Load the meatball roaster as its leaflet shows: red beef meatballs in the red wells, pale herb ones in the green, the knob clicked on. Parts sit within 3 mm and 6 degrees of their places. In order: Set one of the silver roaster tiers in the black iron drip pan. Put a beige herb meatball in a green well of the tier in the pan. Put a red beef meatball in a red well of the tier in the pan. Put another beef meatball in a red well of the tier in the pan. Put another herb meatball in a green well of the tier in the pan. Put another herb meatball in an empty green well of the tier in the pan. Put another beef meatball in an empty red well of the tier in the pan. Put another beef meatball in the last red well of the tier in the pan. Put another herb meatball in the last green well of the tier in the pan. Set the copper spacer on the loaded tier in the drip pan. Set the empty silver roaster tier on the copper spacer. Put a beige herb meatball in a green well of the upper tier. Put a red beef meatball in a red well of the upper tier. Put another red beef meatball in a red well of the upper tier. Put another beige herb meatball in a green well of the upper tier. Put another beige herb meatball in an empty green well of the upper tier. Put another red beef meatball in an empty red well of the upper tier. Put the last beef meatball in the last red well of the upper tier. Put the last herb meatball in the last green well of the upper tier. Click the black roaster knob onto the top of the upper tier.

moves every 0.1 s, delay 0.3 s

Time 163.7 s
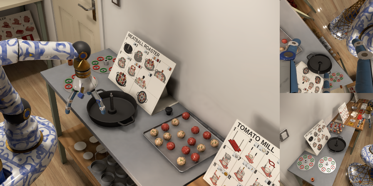C537 R446735536500600501414500551142t500418647i571541647m429541647e370662507

hold
R499502506t500506500i495497500m505497500
R497506516500501500500t500512500i490494500m510494500
R494511529500503500500t500511500i490494500m510494500
R491516540500504500500t500509499i491495499m509495499
R490519546500504500500t500506500i491495500m509495500
R489520549500504500500t500505500i490495500m510495500
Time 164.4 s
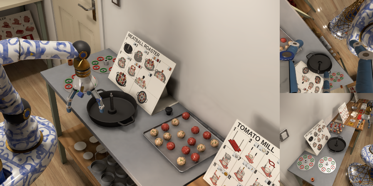C537 R446737540501600501414500551130t500427647i563536647m437536647e370661508

R489520550501504500500t500506500i490494500m510494500
R489519551501504500500t500507500i490494500m510494500
R489519551501504500500t500508500i490494500m510494500
R489520550501504500500t500508500i490494500m510494500
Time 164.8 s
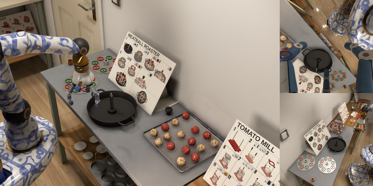C537 R441745559500600500418501557107t500436647i552530647m448530647e374659516

R488520550501504500500t500508500i490494500m510494500
R488520551501504500500t500508500i490494500m510494500
R489520551501504500500t500508500i489494500m511494500
R489520550502505500500t500511500i490494500m510494500
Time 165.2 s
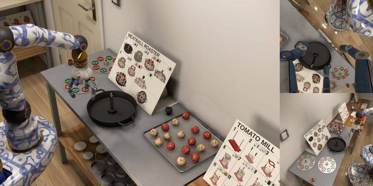C537 R436753580500600499421501561082t500445647i540523647m460523647e378658530

R489519550502505500500t500512500i495497500m505497500
R489519550501504500500t500512500i496498500m504498500
R489520551501504500500t500509500i499499500m501499500
R489520551501504500500t500508498i488493496m512493496
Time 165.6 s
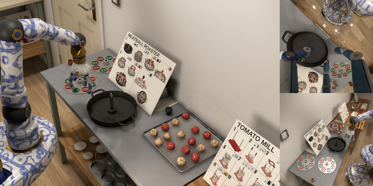C537 R431762601500600499425500567055t500457647i528516647m472516647e381659548

R489520551501504500500t500502500i499500500m501499500
R489520551501504500500t500504499i496498499m504498499
R489520551501504500500t500502501i505503502m495503502
R489519550501504500500i503502501m497502501e497524538
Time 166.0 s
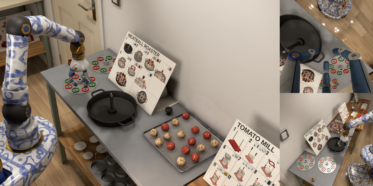C537 R426770622500600499429501571037t500469646i521512645m479512645e383664566

R489520550502505500500e496527537
R489520551502505500500
R489520551501504500500
R490519551501504499500
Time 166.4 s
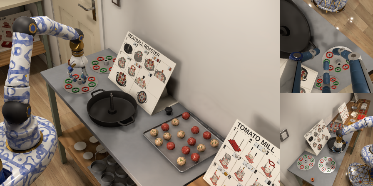C537 R421778641500600499433501574040t500471647i524514647m476514647e382674583

R491518547501504499500
R491516541501504500500
R494512530
R497507518502501500500
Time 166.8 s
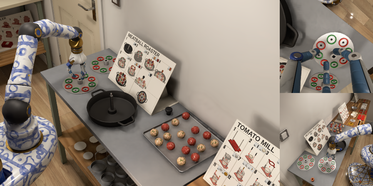C537 R416786662500600499438501579041t500471647i525514647m475514647e382688598

R499502509
R500500504
R500500502
hold
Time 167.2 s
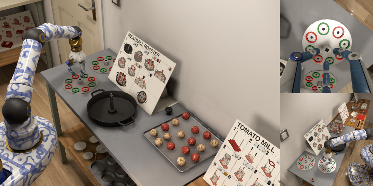C537 R413792675500600499441500581041t500471647i525514647m475514647e382699606

hold
R500501500
R500510500
R500520499
R500525499
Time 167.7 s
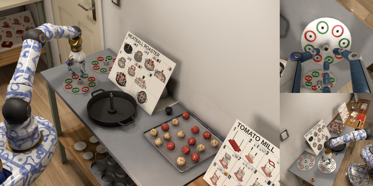C537 R413792676500600500441500581041t500471647i525514647m475514647e382700606

R500524500t500503500i497498500m503498500
R500518500t500504499i496497499m505497499
R500512500t500510497i487492495m513493495
R500505499t500503499i497498499m503498499
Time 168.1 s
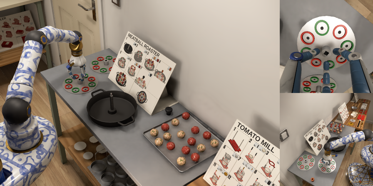C537 R413800676500600500441500581041t500471647i525514647m476514647e383703608

Rt500499501i502501501m497502501
Rt500497502i504502502m495503502
Rt500500501m497502501
Rt500505498i494497498m506497498
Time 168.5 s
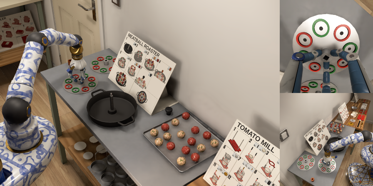C537 R413805676500600500441500581028t500477645i519511645m482511645e383705609

Rt500517492i479488489m521488489
Rt500503500i497498500m503498500
Rt500506498i492495496m507496497
Rt500517492i479488488m519489489
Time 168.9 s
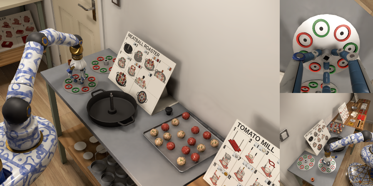C537 R413805676500600500441500581027t500478646i519511646m481511645e383705609

Rt500523487i472483480m527484481
Rt500520490i475485484m523486485
Rt500518491i477486486m521488487
Ri478487486
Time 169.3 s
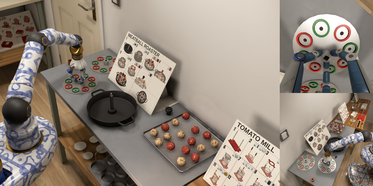C537 R413805676500600500441500581024t500480645i517510645m483510645e383705609

Rt500517492i479487487m520489489
Rm519489489
Ri480487487
Rt500516492i480487488
Rm518489489
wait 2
R501487500
R501473499
R505458493e497478489
R510451486e498472484
R518452477
R525459468
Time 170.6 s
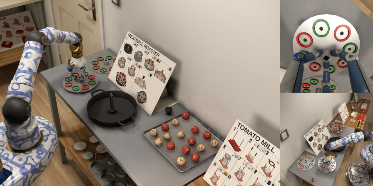C537 R413800676500600500441500581024t500480645i517510645m483510645e383703608

R530468461499499500500
R532475457499497500500
R534482455
R536486454499498500500i481487488m518490490
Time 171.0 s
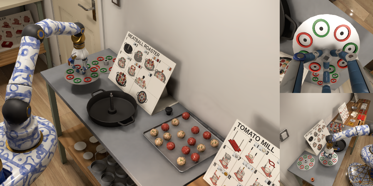C537 R420781667500600501441499581024t500480645i517510645m483510645e384690599

R536487454499498500500e511484479
R535488455500498500500e510486480
R535489455500498500500
R535489455499498500500
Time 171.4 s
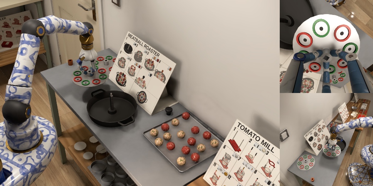C537 R435773649500600500439500579024t500480645i517510645m483510645e389679588

R533490457499498500500
R530492461499498500500
R525495467
R520498473
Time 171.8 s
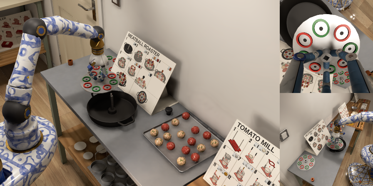C537 R450769630500600501436500577024t500480645i517510645m483510645e394674579

R514501481500500500500
R509503488
R505504495
R502503499
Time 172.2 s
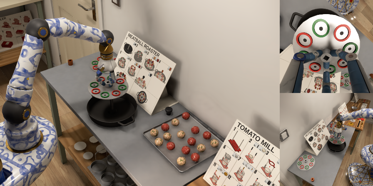C537 R461767616500600500435500576024t500480645i517510645m483510645e399672574

R500502500i481486488
R499502500
hold
R500500500
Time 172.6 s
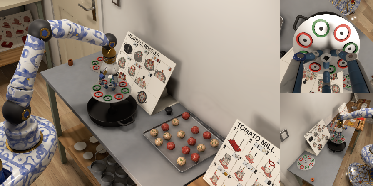C537 R464769613500600500435500576024t500480645i517510645m483510645e401672574

hold
hold
hold
R500504501500501500500
R500508501500502499500
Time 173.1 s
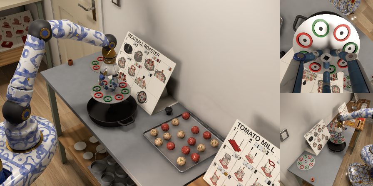C537 R464770613500600500435500576024t500480645i518510645m483510645e401673574

R500510501
R500509500
R500510500
R500510500
R500509500
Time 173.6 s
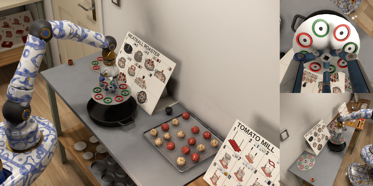C537 R464772613501600500436500577024t500480645i518510645m483510645e401673575

R500508500
R499507500
hold
Rt500518492i479485487m519488489
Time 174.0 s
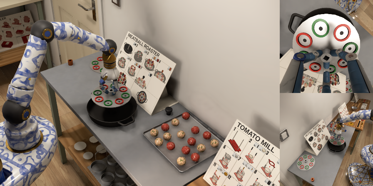C537 R464777613501600500436501577024t500480645i518510645m483510645e402675576

Rt500519491i479485486m520487488
R500505500i478484486
R500497500e497501502
R499489500i479485486
R499484500
R500484499t500518491m518489489
